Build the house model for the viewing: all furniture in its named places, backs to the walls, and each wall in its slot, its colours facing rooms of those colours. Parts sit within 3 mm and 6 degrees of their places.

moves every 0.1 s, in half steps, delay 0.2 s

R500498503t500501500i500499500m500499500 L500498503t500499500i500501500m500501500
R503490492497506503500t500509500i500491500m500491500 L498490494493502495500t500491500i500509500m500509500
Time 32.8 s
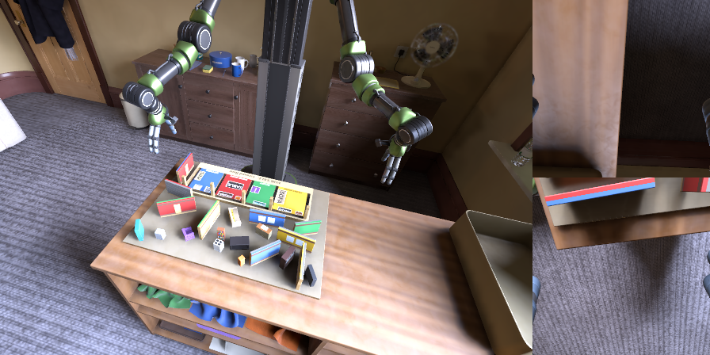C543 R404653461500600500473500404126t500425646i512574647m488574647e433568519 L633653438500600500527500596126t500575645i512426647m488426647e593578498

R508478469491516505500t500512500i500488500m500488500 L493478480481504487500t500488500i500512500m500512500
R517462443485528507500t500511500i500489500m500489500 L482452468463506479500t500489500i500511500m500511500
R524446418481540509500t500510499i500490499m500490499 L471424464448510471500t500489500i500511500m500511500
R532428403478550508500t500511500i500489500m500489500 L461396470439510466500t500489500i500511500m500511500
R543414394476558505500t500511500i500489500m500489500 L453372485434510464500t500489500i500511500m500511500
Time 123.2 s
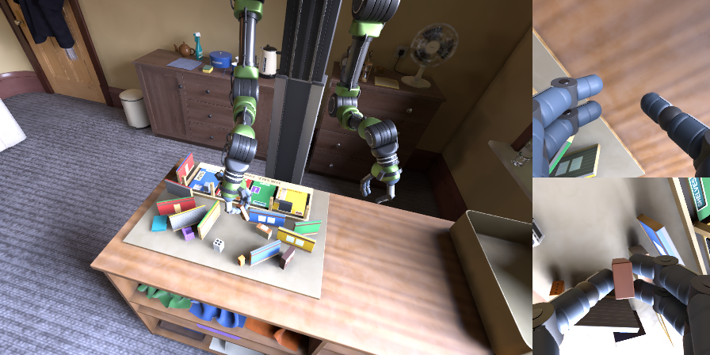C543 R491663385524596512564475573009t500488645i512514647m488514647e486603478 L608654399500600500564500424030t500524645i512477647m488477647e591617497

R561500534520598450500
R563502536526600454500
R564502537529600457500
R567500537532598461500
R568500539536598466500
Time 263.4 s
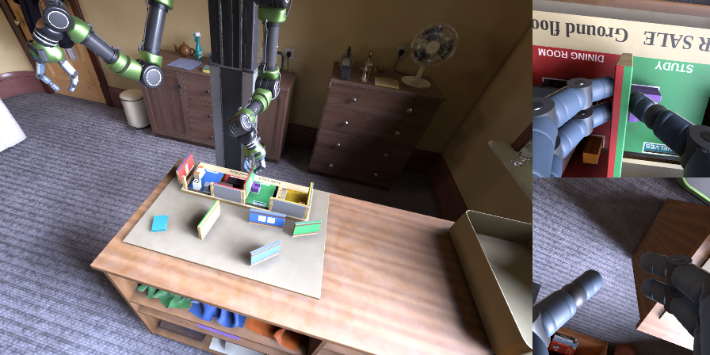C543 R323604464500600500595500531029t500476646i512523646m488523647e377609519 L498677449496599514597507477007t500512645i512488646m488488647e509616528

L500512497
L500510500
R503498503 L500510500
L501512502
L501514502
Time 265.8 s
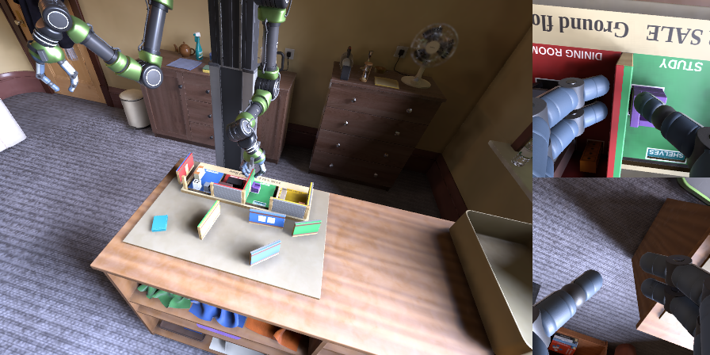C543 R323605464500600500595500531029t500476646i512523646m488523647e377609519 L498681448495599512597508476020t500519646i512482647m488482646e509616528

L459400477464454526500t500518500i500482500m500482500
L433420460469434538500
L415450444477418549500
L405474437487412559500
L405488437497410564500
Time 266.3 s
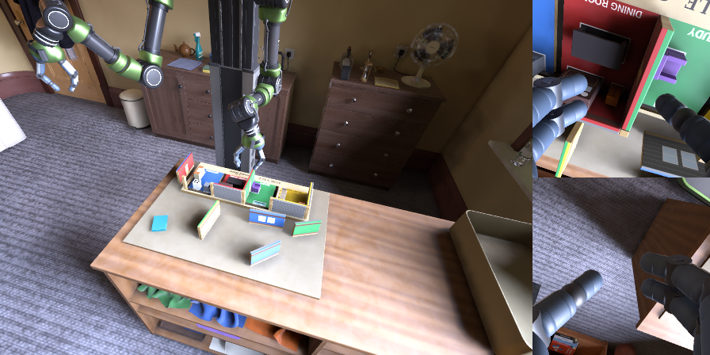C543 R323604464500600500595500531029t500476646i512523646m488523647e377609519 L490665444480597485598520498056t500537646i512465647m488464646e511615535

L411496440507412566500
L413498443515412566500
L415500444524414567500
L416500446531416566500
L417500445537416563500
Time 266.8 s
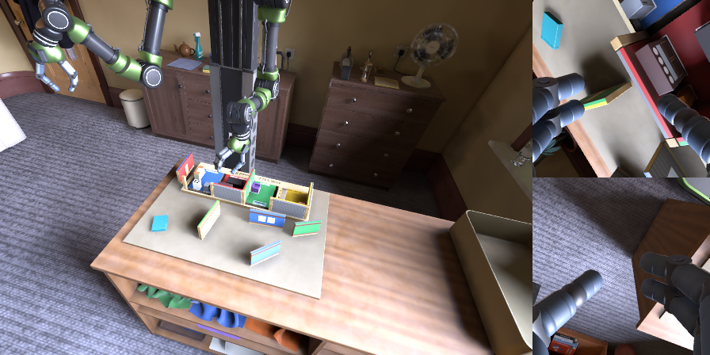C543 R323605464500600500595500531029t500476646i512523646m488523647e377609519 L472662432458584466570554546058t500538646i512463647m488463646e508616525

L417498445543416558500
L419498446549414553500
L419498446554414546500
L420498448555412539500
L418496449552408532500
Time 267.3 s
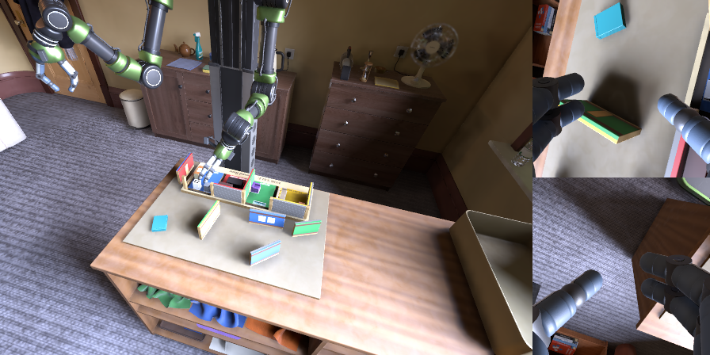C543 R323605464500600500595500531029t500476646i512523646m488523647e377609519 L453662419448574456499550586058t500538646i512463647m488463646e504616513

L416496449544402526500
L410496448528398520500
L407498445514394517500
L403502444499392514500
L396504439489392512500
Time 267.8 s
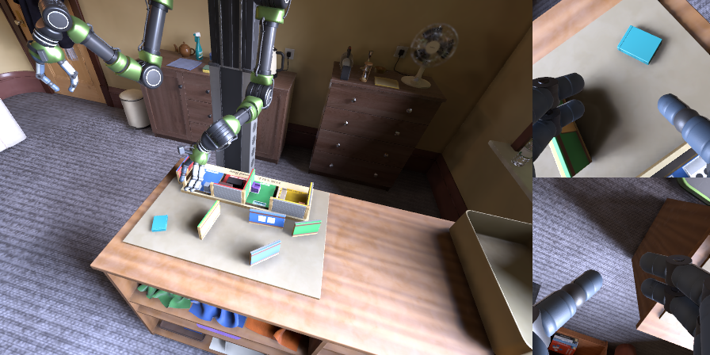C543 R323605464500600500595500531029t500476646i512523646m488523647e377609519 L436662408465579450435519574058t500538646i512463647m488463646e500615503

L395508440484398509500
L403514447481412506500
L421522458483430504500
L442532471484450503500
L464530483489468502500
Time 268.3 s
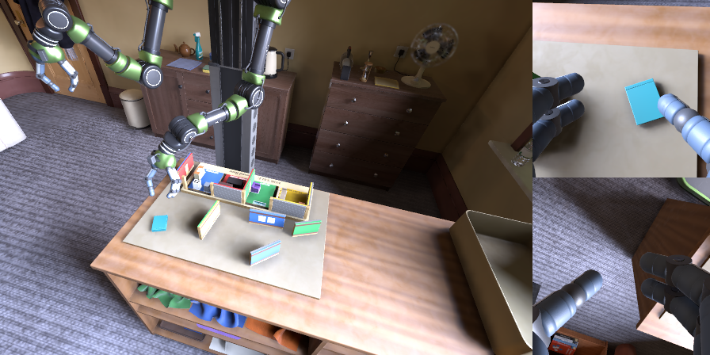C543 R323605464500600500595500531029t500476646i512523646m488523647e377609519 L418664395504575434402516513058t500538646i512463647m488463646e490613498

hold
hold
hold
hold
hold
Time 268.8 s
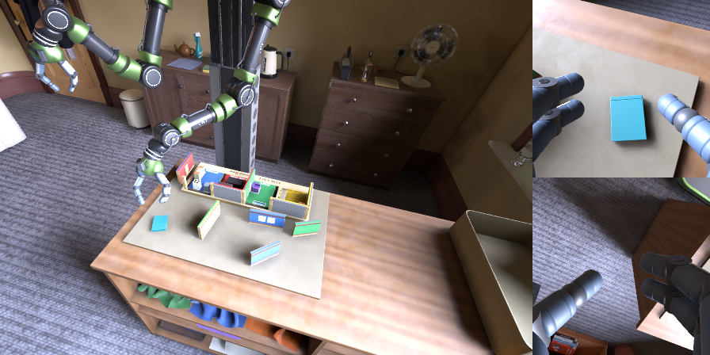C543 R323605464500600500595500531029t500476646i512523646m488523647e377609519 L412669392516571431401516494058t500538646i512463647m488463646e480609492

L501500502
R501508502e499510498 L501510502e499508498
R503524503e499526498 L501526502e499526498
R503544503e500544500 L503544500e499542498
R504556502e501554502 L503556500e497552497
R503558500e500556500 L503556500e499554498
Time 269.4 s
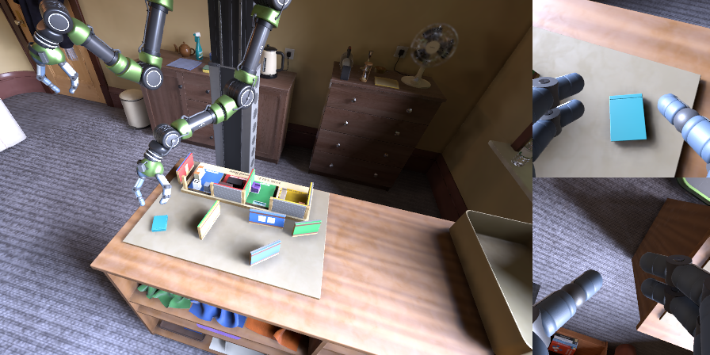C543 R323607464500600500595500531029t500476646i512523646m488523647e377610519 L412671392515571431401516494058t500538646i512463647m488463646e480610492

R503548500e499552496 L501548502e500554500
R503530500e496536495 L501530502e500538500
hold
hold
hold
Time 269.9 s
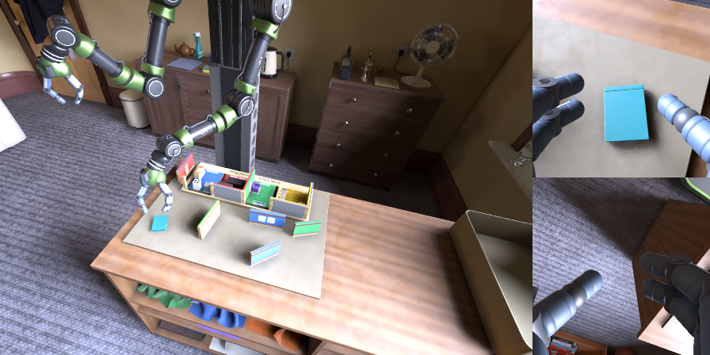C543 R323617464500600500595500531029t500476646i512523646m488523647e377621519 L412681392515571431401516494058t500538646i512463647m488463646e480621492

L504522502
L506542500498500501500
L504564499
L503570500
L503568500
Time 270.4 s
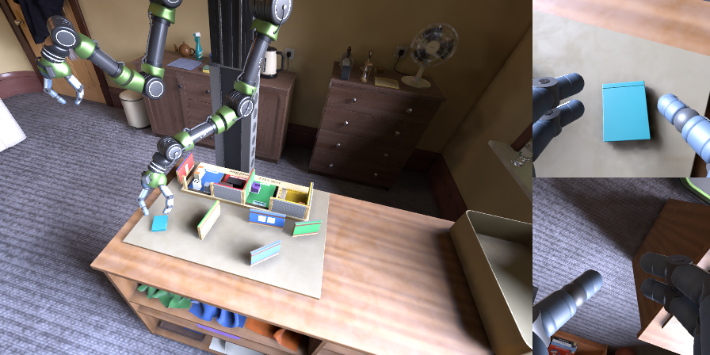C543 R323617464500600500595500531029t500476646i512523646m488523647e377621519 L412685392515571431401516494058t500538646i512463647m488463646e480621492

R503498503 L503558503
L503538503
L503520503
hold
Lt500496500i500504500m500504500
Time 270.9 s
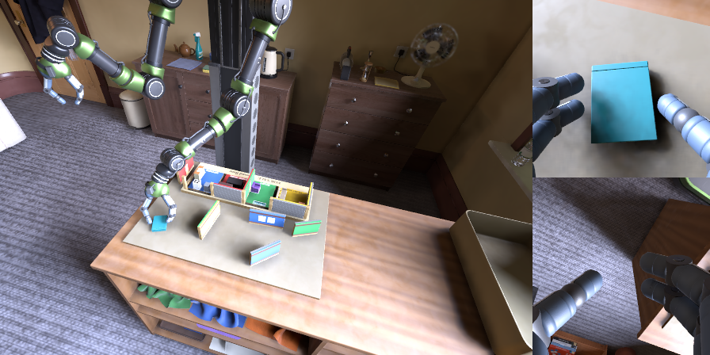C543 R323617464500600500595500531029t500476646i512523646m488523647e377621519 L412697392515570431401515494058t500538645i512463647m488463646e476619488

Lt500495500i500505500m500505500
Li500505500
Lt500495500i500505500m500505500
Lt500498500i500501500m500501500
Lt500494499i500504499m500504499
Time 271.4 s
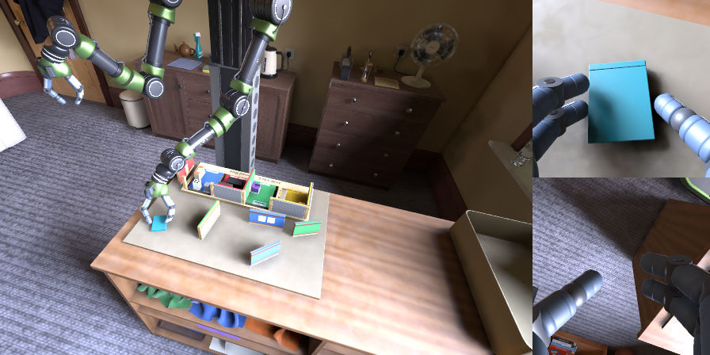C543 R323617464500600500595500531029t500476646i512523646m488523647e377621519 L411697392514570430401514494051t500535645i512468647m488467646e476619488

Lt500490498i500507499m500507499
Lt500488497i500508498m500508498
L504500502t500490498m500508499
L504490502t500490498i500505499m500510498
L504478502t500492499i500502500
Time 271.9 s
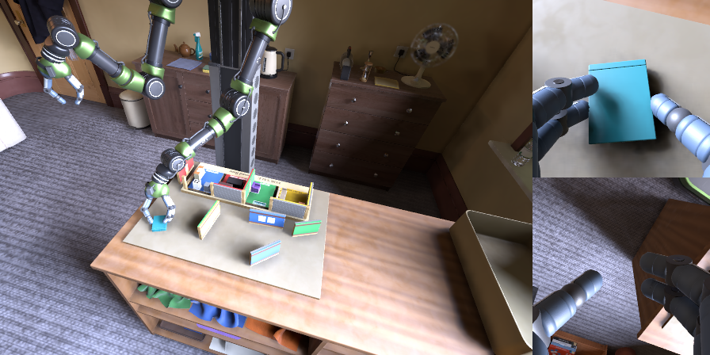C543 R323617464500600500595500531029t500476646i512523646m488523647e377621519 L412697392515570430401515494042t500531644i512475645m488469646e476619488

L504466502t500494500i500500501m500509499
L503460500t500497500i500498501m500507499
L501470502t500498500i500497501m500506499
L501482502t500499500i500496501m500505500
Lt500499500
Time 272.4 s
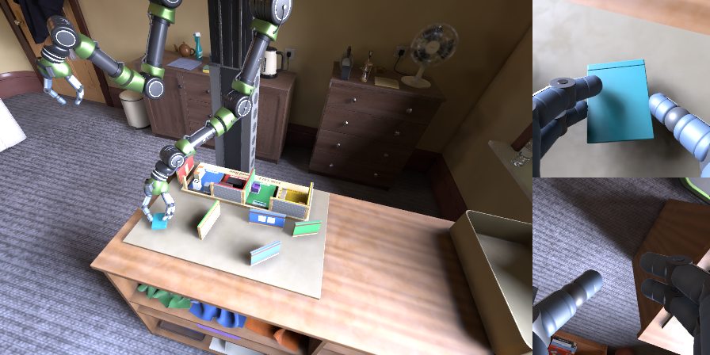C543 R323617464500600500595500531029t500476646i512523646m488523647e377621519 L412693392515570431401515494041t500530645i512477646m488468647e478620489

Lt500499500i500497500m500504499
Lt500499500
Li500498500m500503499
L503492503507494502500i500499500m500504499
L504482505518486505500t500496499i500501500m500506499
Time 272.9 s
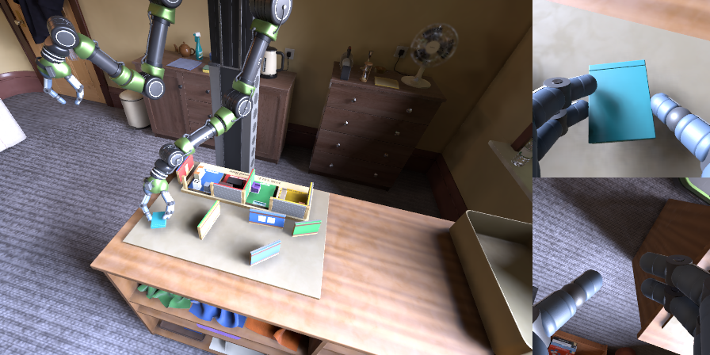C543 R323617464500600500595500531029t500476646i512523646m488523647e377621519 L412692392515571431401515494044t500532646i512473646m488468646e478620490

L507474508533474511500t500495499i500503500m500507499
L512472511549462516500
L515474514559452523500m500507499
L517478517569446530500m500506500
L515482514571442539500t500498500i500499500m500505500
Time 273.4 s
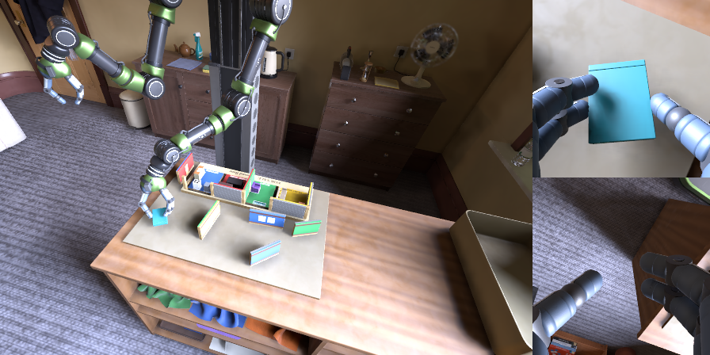C543 R323617464500600500595500531029t500476646i512523646m488523647e377621519 L413689393519583448402511482042t500531645i512475646m488469646e477619488

L514488507571442545500i500498500m500504499
L511494501566442551500t500499500m500504499
L510496496561442555500i500498500
L514496501555440561500m500503500
L518496508551440564500m500504499
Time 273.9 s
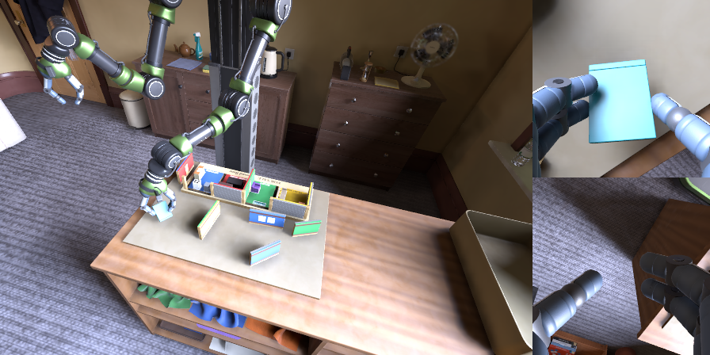C543 R323617464500600500595500531029t500476646i512523646m488523647e377621519 L415687396503600498415501448044t500532646i512473646m488469647e477615478

L523498517543442568500t500497499m500505499
L523502523537444566500i500501500m500506499
L521506521528452560500t500496499
L517514517519462550500i500502500m500506499
L512514511512474535500t500495500m500507499
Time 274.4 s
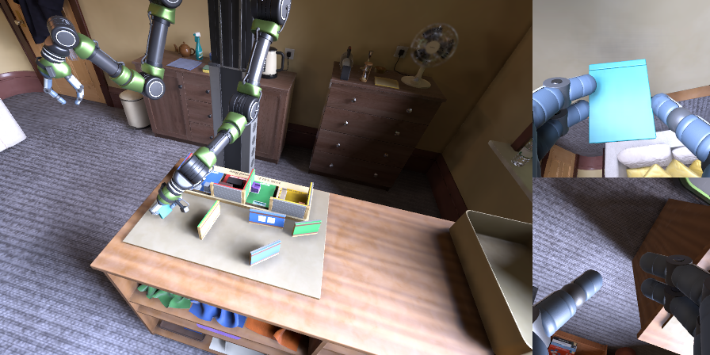C543 R323617464500600500595500531029t500476646i512523646m488523647e377622519 L417687399455587521444491417044t500532645i512473646m488469647e486617477

hold
L504506505t500496500m500505499
L503500503500498503500t500497499i500499500
Lt500498499m500504499
L501498502t500499499i500498500
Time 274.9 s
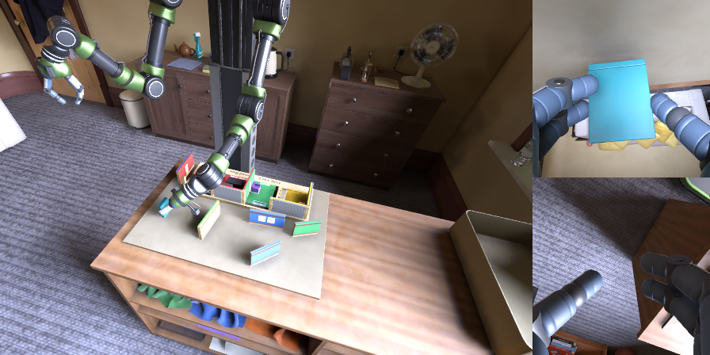C543 R323617464500600500595500531029t500476646i512523646m488523647e377621519 L418689400436575519459488409043t500531646i512474646m488469647e491621482

Lt500499500m500503499
Lt500498500m500505499
L501500502t500494499i500502500m500507499
L501506504502504506500t500492499i500504500m500508499
L501514504503506513500
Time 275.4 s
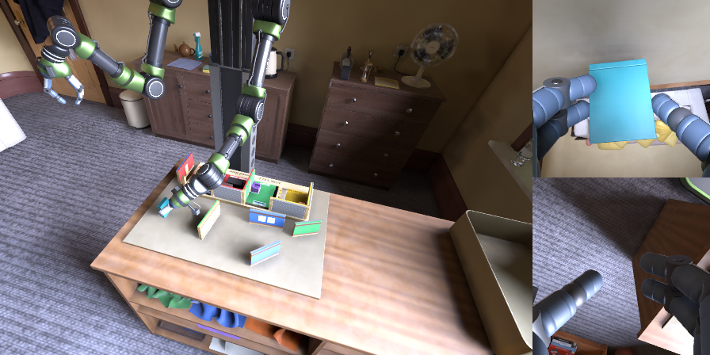C543 R323617464500600500595500531029t500476646i512523646m488523647e377621519 L418689400436574519459488409044t500532646i512473646m488469646e491621482

L501518502t500495499i500502500m500507499
L503518500t500498499i500500499m500505499
L501512502t500499500i500499500m500502500
L501506502t500501500i500498500m500499500
Lt500502500i500497501m500498500
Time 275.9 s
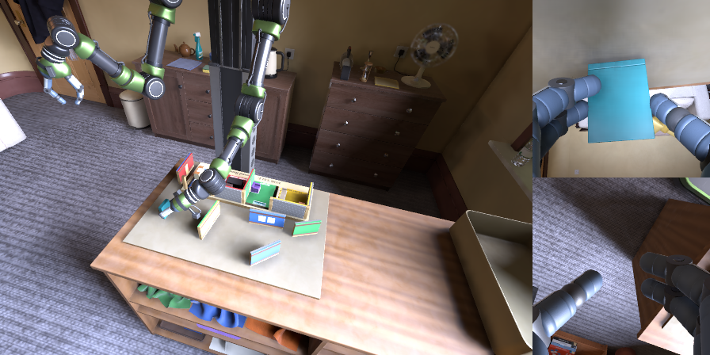C543 R323617464500600500595500531029t500476646i512523646m488523647e377621519 L418692401432570522458487410042t500531645i512476646m488468647e491619479

Lt500503500i500495500m500497500
Lt500504500i500495500m500496500
Lt500505500i500490500m500495500
Lm500498500
hold
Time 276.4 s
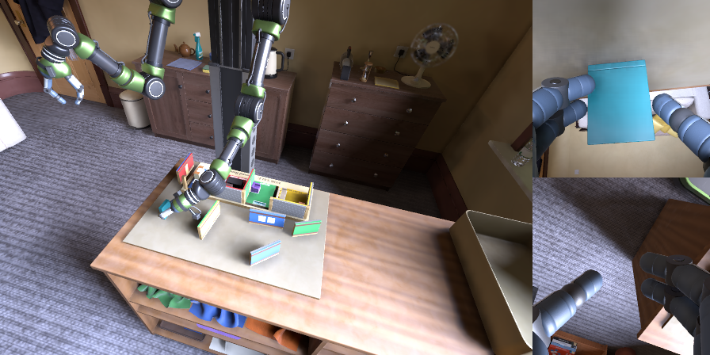C543 R323617464500600500595500531029t500476646i512523646m488523647e377621519 L418692401432570522458487410050t500534645i512471646m488465647e491619478

hold
hold
hold
L501472502499502498500t500499500
L500446503499510496500t500496499i500503500m500503499
